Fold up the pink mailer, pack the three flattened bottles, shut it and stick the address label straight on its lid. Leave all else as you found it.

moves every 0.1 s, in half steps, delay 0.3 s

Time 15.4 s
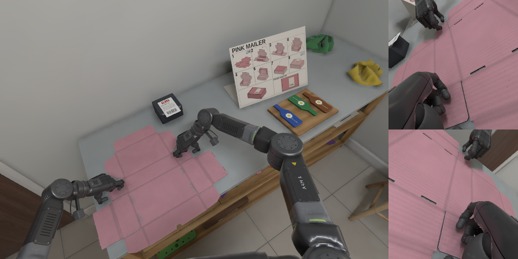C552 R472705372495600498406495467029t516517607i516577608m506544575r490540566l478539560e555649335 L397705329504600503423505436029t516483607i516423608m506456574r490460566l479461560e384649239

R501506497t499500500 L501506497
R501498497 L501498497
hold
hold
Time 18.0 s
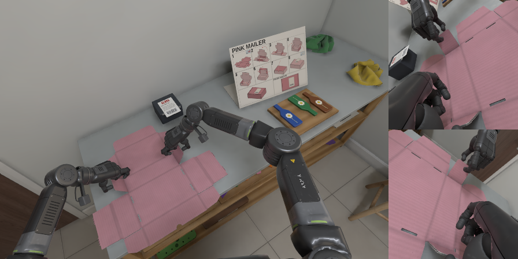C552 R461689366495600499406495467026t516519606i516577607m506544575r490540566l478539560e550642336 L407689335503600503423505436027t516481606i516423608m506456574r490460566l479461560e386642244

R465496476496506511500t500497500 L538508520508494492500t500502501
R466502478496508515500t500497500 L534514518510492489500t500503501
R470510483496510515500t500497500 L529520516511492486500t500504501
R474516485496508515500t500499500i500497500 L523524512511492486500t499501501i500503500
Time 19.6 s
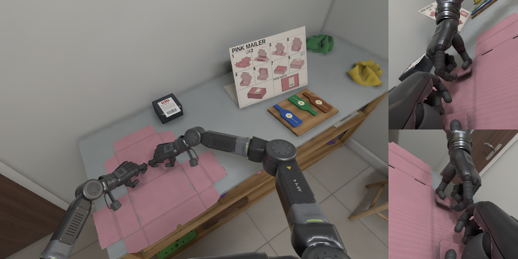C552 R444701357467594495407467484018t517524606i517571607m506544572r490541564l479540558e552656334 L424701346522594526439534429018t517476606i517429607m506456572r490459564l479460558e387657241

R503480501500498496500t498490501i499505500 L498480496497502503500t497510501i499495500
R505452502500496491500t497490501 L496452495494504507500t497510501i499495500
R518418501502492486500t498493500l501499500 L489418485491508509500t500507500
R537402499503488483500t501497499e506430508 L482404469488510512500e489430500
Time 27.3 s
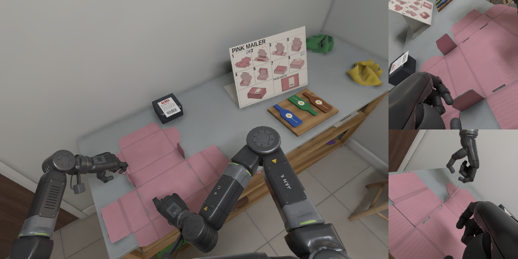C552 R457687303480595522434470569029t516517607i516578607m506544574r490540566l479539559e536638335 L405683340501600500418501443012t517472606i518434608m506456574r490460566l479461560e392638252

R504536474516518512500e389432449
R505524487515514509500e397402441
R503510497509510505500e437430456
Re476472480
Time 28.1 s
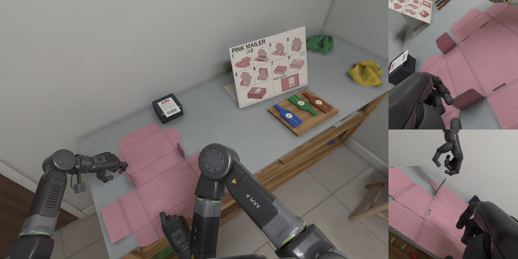C552 R457697296475586544457450575029t516517607i516578607m506544574r490540566l479539559e503631320 L405684340500600500418500442012t517472606i518434608m506456574r490460566l479461560e393638252

hold
R502480499 L504480498
R505464502 L506466499
R522456514500498500500 L519456509500498500500
R540468526500496500500 L533466516500496500500
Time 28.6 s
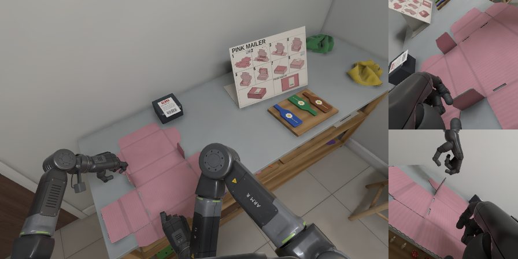C552 R458698296476587543457450575029t516517607i516578607m506544574r490540566l479539559e503631320 L405684340500600500418500443012t517472606i518434608m506456574r490460566l479461560e393638253

R546496530 L538494520
R537522525500496500500 L531522517500496500500e513506514
R522536514 L517536508
R509532505 L507530501
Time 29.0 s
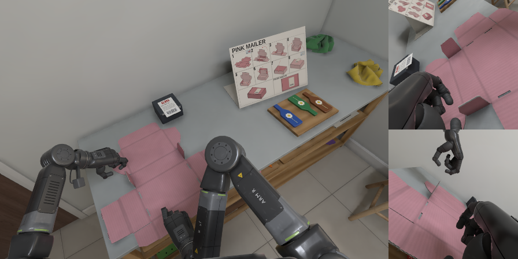C552 R461691298475587543456451575029t516517607i516578607m506544574r490540566l479539559e509626323 L408677342500600500419500441012t517472606i518434608m506456574r490460566l479461560e394635254

R502518499 L502518499
R501506497
hold
hold
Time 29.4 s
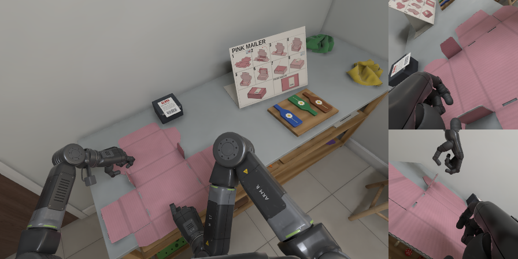C552 R466697302475587542454451574029t516517607i516578607m506544574r490540566l479539559e513629326 L412683344500600500420500440012t517472606i518434608m506456574r490460566l479461560e395636255

hold
R499488507497494497500 L500494489t500506501i499494500
R495476518490486493500 L496490480502500499500t499511502i498489500
R493464527485480487500 L489484470504500498500t498510501
R492460530482474484500 L486482464503500497500t498506500i499494500
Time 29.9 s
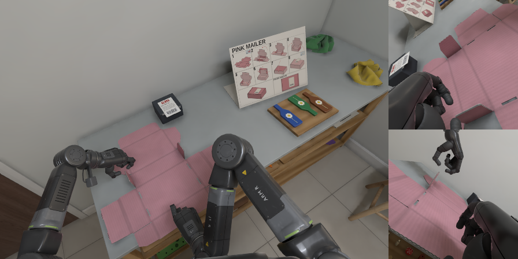C552 R466698302475587542454451574029t516517607i516578607m506544574r490540566l479539559e513629326 L412684344500600500420500440012t517472606i518434608m506456574r490460566l479461560e395637255

R487458534480472480500 L487482460503502497500t499502499
R487460539480470480500 L487484460t500501499
R484466542484470479500e590438495 L488488459501502497500
R485472544485472476500 L488492459501500497500
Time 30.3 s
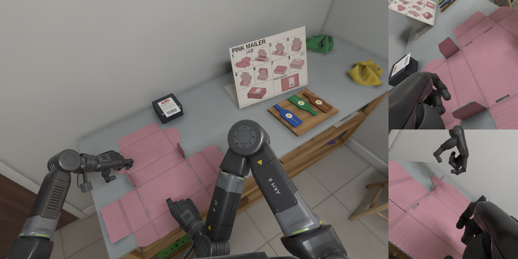C552 R464692307478593530440463571029t516517607i516578607m506544574r490540566l479539559e531614330 L410681339502600502420502440028t515483608i516423608m506456574r490460566l479461560e389637248

R481476546489472474500 L490494458501500497500
R482482548490472474500 L489500457
R480484548490472474500 L492504458499502498500
R483484549492472473500e497470484 L492506458
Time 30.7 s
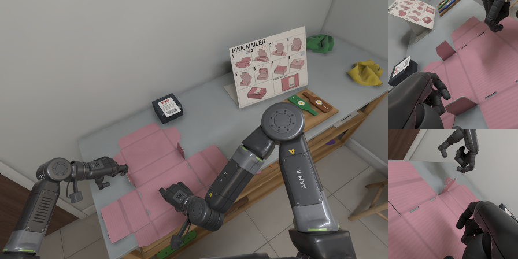C552 R462687314487598518424479562029t516517607i516578607m506544574r490540566l479539559e543605329 L407679332503600503419504441029t516483607i516423608m506456574r490460566l479461560e385636242

R488486551493470475500e499492494 L494506457e481502462
R497490552493468479500e510518509 L494506457500502500500e482500460
R514492555493466484500e531538521 L495506459e486500463
R532498556492464488500 L495508459500502500500e486506464
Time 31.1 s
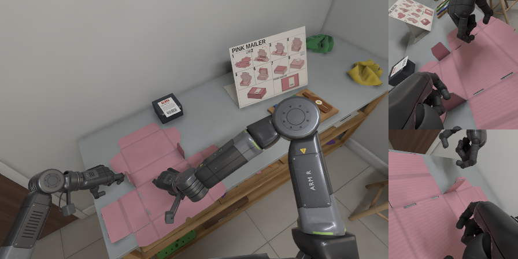C552 R458684323503599510412498547029t516517607i516578607m506544574r490540566l479539559e546598326 L405680324504600503419505441029t516484607i516423608m506456574r490460566l479461560e381638234

R557502558494462496500 L495510459500502500500
R574506557495460504500 L495510459
R585510554495460509500 L495512460500502500500
R587512553495460509500 L494514463
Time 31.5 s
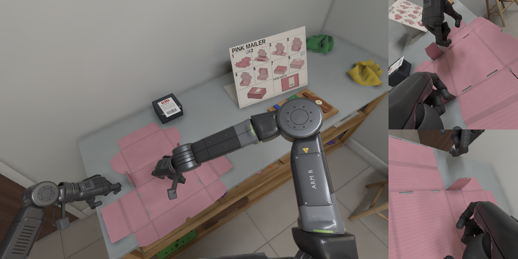C552 R461683335513599507403512523029t516517607i516578607m506544574r490540566l479539559e555605330 L404682315504600504418505442029t516484607i516423608m506456574r490460566l479461560e376638224

R588512555492462508500e582568498 L493522466
R586512556492462508500e569562493 L492526468500502500500
R584510555493460510500e551552492 L495532474
R584512555495460509500 L496534480
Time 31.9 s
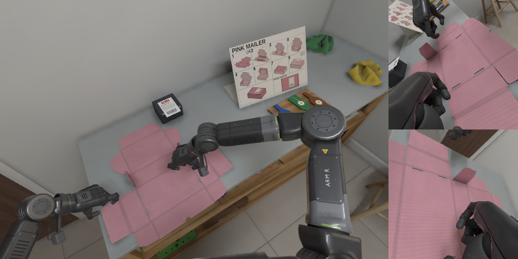C552 R477685346506600506400507497029t516517607i516578607m506544574r490540566l479539559e574619331 L402685307504600504418505443029t516484607i516423608m506456574r490460566l479461560e375640217

R586514556495460509500 L498540486
R583522553494462507500 L498538490500502500500
R571540545494468507500 L499538492
R552558534497476503500 L498534495
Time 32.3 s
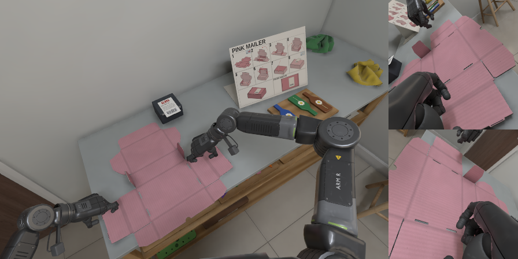C552 R491687356500600502403501474029t516517607i516578607m506544574r490540566l479539559e582627329 L401691303504600504417505444029t516484607i516423608m506456574r490460566l479461560e374642213

R532562518498484501500e485526507 L498528495
R517552508 L499520494
R507528501502496499500 L500510496
L501502497500502500500
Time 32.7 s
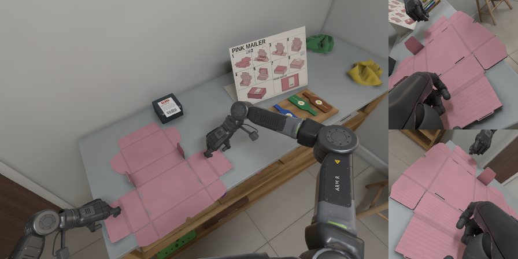C552 R505694365495600498411495454029t516517607i516578607m506544574r490540566l479539559e584635329 L401699302504600503417505445029t516484607i516423608m506456574r490460566l479461560e374645213

hold
hold
L499498498
R499502498 L499502498
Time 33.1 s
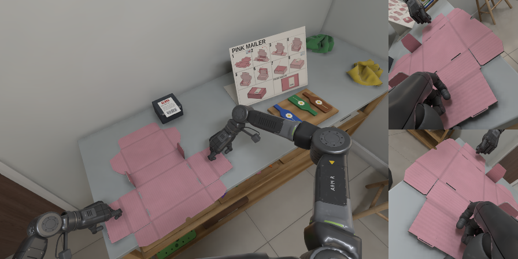C552 R508702366495600498413495450029t516517607i516578607m506544574r490540566l479539559e583637330 L401702301504600503417505445029t516484607i516423608m506456574r490460566l479461560e374647212

R499510498 L501510497
R501516497 L501516497
R501518497 L501518497
R498512496 L504514500
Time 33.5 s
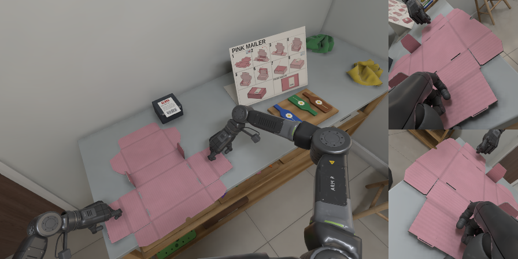C552 R507702366496600498413495450029t516517607i516578607m506544574r490540566l479539559e582637330 L400702301504600503416505445029t516484607i516423608m506456574r490460566l479461560e374647212

R490504493 L511506504e500494511
R487500490i500500501 L514500507i500499500e501494513
R486500489 L516500506
R490496491 L513496505
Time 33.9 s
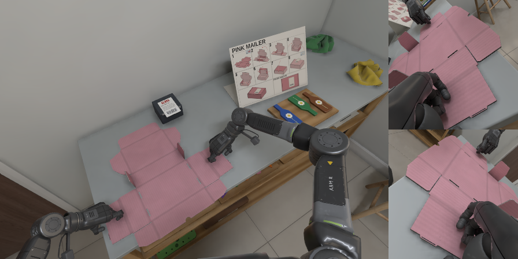C552 R507705366495600498413495450029t516517607i516577607m506544574r490540566l479539559e582639330 L401705302504600503416505445028t516484607i516424607m506456574r490460566l479461560e375648213

R492492492501500502500 L511492504t501500500i500498500
R492484492503500503500i500501501 L508486503503500501500i500499500
R494476492 L510476502505500502500t501498499
R492468492506500504500t499503499i500500499 L510468502509500505500t500497498i500501500
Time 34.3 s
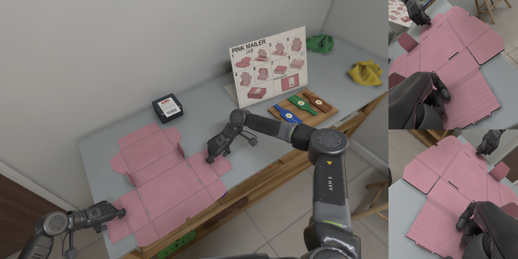C552 R505705365496600498413495451031t516515608i516577608m506544574r490540566l479539559e582639330 L403705303504600503416505445031t516486607i516422607m506456574r490460566l479461560e375647214

R489464490509500505500t499503498i500500499 L512464503509500505500t499496498
R486464489510500507500t499504498e511482495 L516466506509500505500t499495498
R484468488507500506500 L518468507509500505500
R486476489504500505500t499505497 L518476507
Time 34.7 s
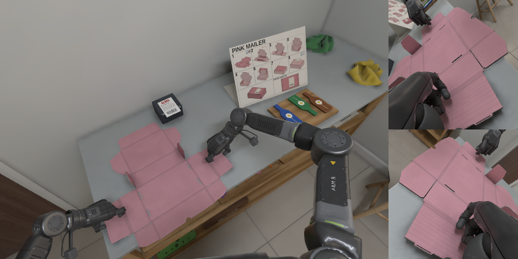C552 R505700364493600502413496451032t517514608i516577607m506544574r490540566l479539559e584637329 L404700303501600507417505445031t517486608i516422607m506456574r490460566l479461560e374646213

R489488490t498505497 Lt499495497
Rt498505497 L511496504502500499500t499495497
Lt499494497
Rt499504498
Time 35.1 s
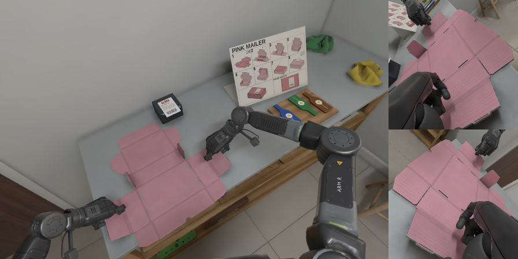C552 R503696364491599506413495451030t516515607i516577607m506544574r490540566l479539559e586635329 L405696304498599511417505445031t517485608i516423607m506456574r490460566l479461560e374644212

Rt499504498
Rt499504498
Lt498496498
Re500516500
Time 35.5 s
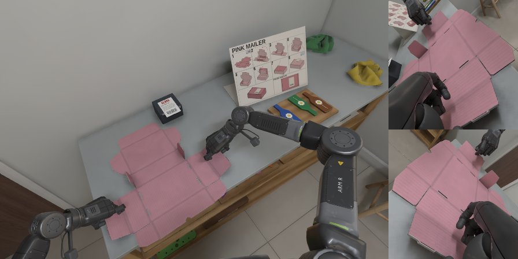C552 R503695363491599507413495451029t516516607i516577607m506544574r490540566l479539559e586635328 L405695304498599511417505445028t516483606i516423607m506456574r490460566l479461560e374644212

Re500528500
Re500534500 Lt498497498
Re498534501
Re496536502
Lt499497499
